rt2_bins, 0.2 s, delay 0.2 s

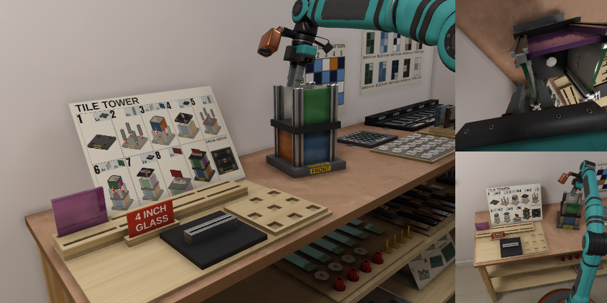R 758 6 250, 3 25 -97, -99 11 0, 26. Base. Camera -189 708 371, 87 -42 -27, -45 -89 -5

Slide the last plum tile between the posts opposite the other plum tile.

0 121 152 137 127 127 130 195 128 128 128
